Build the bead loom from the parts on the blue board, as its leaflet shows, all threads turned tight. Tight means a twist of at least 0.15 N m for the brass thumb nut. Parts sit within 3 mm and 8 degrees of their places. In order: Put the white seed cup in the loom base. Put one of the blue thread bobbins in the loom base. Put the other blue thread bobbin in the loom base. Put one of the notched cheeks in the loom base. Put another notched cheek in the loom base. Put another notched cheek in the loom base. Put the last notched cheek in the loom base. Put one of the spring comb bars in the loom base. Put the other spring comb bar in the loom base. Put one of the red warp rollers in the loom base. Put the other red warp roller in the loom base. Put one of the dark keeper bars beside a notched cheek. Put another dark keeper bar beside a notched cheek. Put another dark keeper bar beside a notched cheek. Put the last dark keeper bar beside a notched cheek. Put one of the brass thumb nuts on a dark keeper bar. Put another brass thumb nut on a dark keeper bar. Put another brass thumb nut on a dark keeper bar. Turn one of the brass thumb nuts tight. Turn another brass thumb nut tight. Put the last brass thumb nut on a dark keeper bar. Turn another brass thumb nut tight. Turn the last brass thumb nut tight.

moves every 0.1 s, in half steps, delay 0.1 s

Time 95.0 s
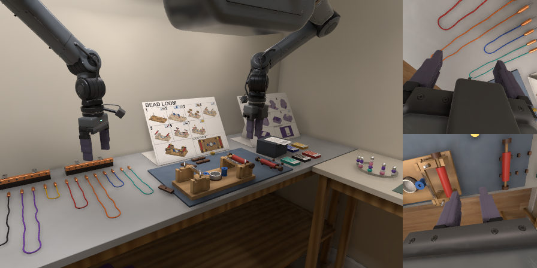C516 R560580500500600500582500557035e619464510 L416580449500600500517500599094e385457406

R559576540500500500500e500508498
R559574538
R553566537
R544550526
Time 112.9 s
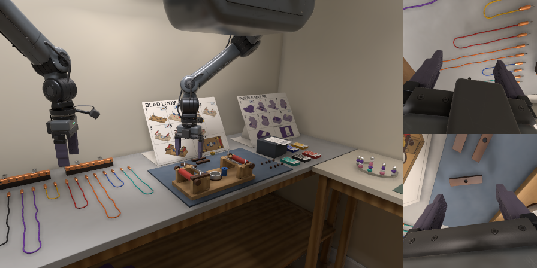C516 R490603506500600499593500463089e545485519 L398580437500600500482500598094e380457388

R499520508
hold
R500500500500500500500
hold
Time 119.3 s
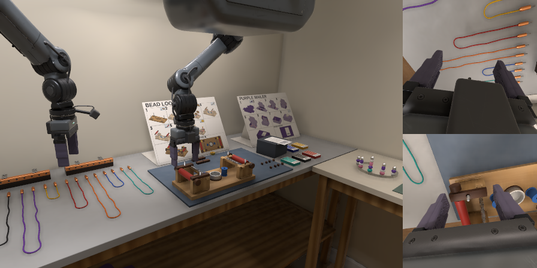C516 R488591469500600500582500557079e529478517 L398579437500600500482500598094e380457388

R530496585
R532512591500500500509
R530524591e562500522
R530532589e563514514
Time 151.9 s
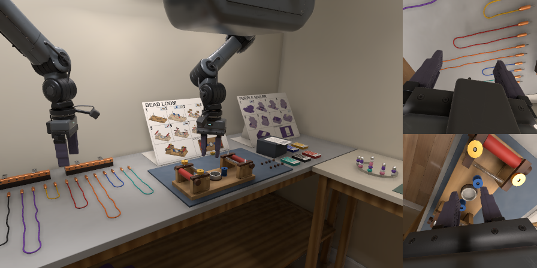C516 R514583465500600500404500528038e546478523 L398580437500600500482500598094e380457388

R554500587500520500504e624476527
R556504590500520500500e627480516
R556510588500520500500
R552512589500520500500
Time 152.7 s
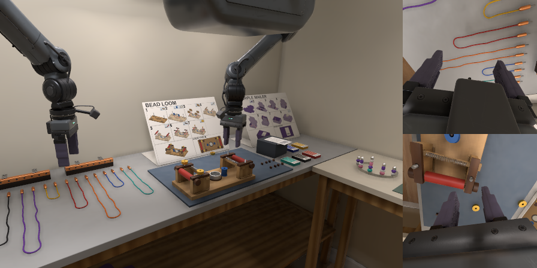C516 R538588504500600500417500556042e589468525 L398580437500600500482500598094e380457388

R549540579500520500500
R544552572500518500500
R537560560500514500500
R521554536502510500500
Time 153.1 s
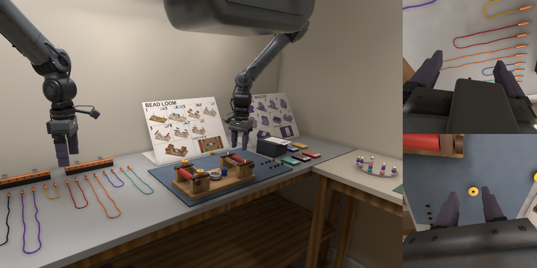C516 R547600520500600499425500566042e593470523 L398580437500600500482500598094e380457388

R508542517502508500500
R502524504
hold
R500500500
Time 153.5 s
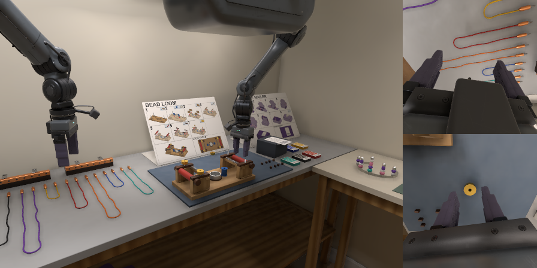C516 R549605522500600500428500569042e591473523 L398580437500600500482500598094e380457388

hold
R500504500
R500526500e480512502
R498546500500500500495e470526499
R498538500
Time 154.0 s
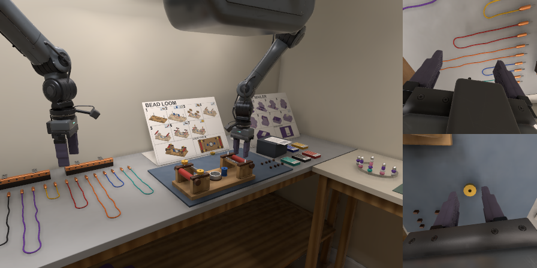C516 R549609522500600500427500569042e588477523 L399580437500600500482500598094e380457388

R502520498
R502506500500500500495
R500502500500500500495
R500500500500500500495
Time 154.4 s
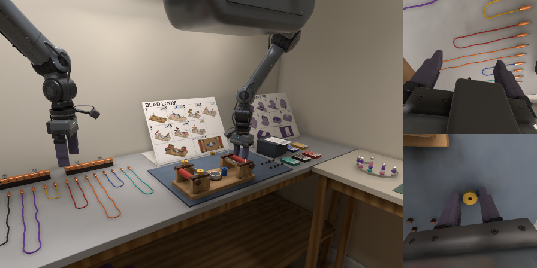C516 R549613522500600500428500569032e586478522 L398580437500600500482500598094e380457388

R500500500500500500495
R500500500500500500495
R500500500500500500495
R500500500500500500495
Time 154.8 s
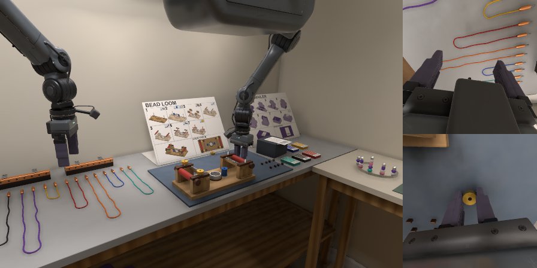C516 R548613522500600500428500569025e586478522 L398580437500600500482500598094e380457388

hold
R500500500500500500495
R500496500 L500500500500492500500
R500474498500496500500 L500500500500456500500
R496448496500492500500 L500500500500418500500
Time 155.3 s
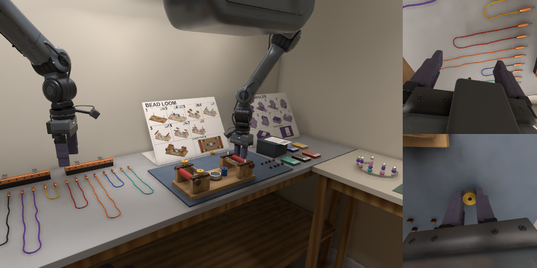C516 R548611521500600500427500568024e588477522 L398580437500600500467500595094e380458387

R486428481500484500500 L500500502500402500500
R475418464500476500500 L500500500500398500500
R465422449500472500500 L500500500500398500500
R456432436498470500500 L500500500500398500500e501512488
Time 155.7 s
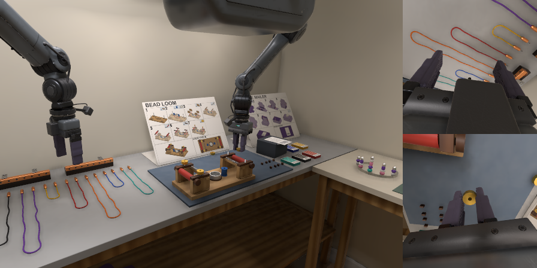C516 R544594514499600500417499555024e592467524 L399580437500600500411500545094e380462383

R450444427498470498500 L498500500500398500500
R450456427500472498500 L500500500500398500500
R458474436500478500500 L500500500500398500500
R466492451500484500500 L500500500500398500500e501508490
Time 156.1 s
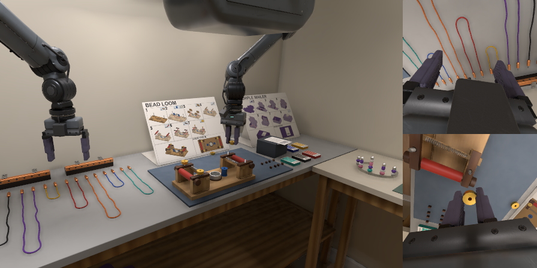C516 R533584499500600500407500537024e584466527 L398580437501600500405501469094e381465381

R480512472 L500500500500398502500
R493526491 L500498502500400502500
R502520500 L502500500500398500500
L500502500500398500500
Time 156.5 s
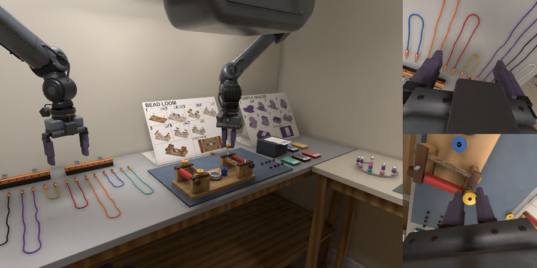C516 R531588495500600500406500534024e579470527 L398579437500600500454500411094e381468379

R500500502 L500502500500400500500e502510496
L500500498500398500500
L500498500500398500500
L502500500500398500500
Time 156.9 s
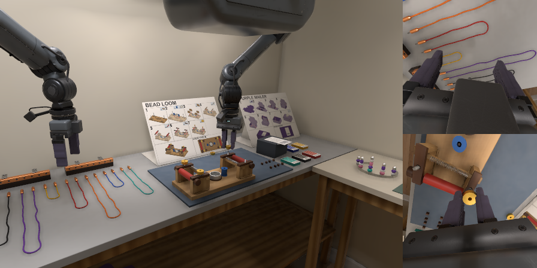C516 R531588495500600500406500534024e580470527 L398579437500600500530500405094e382470377

L500500500500398500500
L504500500500404500494e502508496
L526500500500438500500
L554500505500474500484
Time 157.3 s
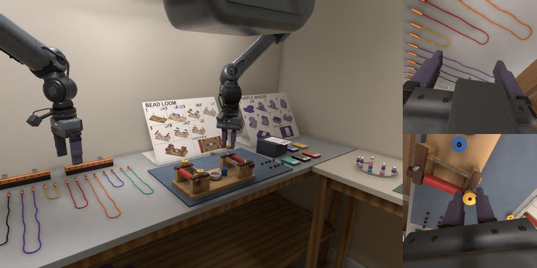C516 R531588495500600500406500534024e580470527 L401579437500600500582500443094e383473376

L580502507500488500500
L596504509500488500480
L604504510500486500500
L606502510500484500490e518532550
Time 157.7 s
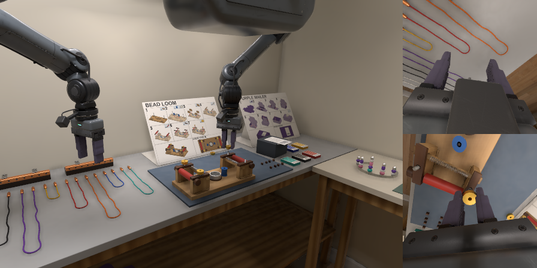C516 R531588495500600500406500534024e579470527 L421580439500600500587500451067e385478383

L606504508500482500500e521532556
L604504508500482500490e527536559
L606506508500482500500e535540561
L606506510500482500492e542540568
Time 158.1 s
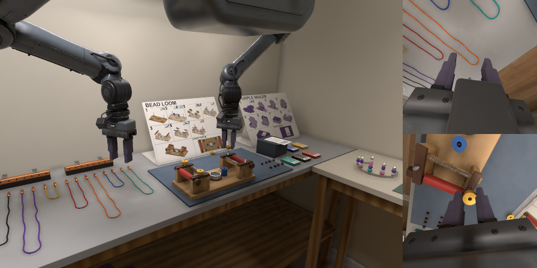C516 R531588495500600500406500534024e579470527 L444581441499600500593501464047e391487396

L606506510500482498500e544524584
L606506510500482498500e547504601
L602508509500482500500e559498606
L604510510500480500500e570510593
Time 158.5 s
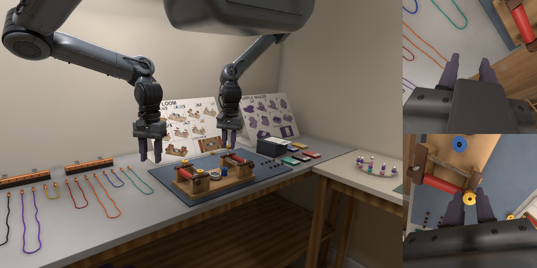C516 R531588495500600500406500534024e579470527 L467582443500600500597500477039e403489417

L604510508500482500500e578514586
Re496496502 L604512508498484500500e586520572
L600514509500484500500e588528552
L594516507500486500500
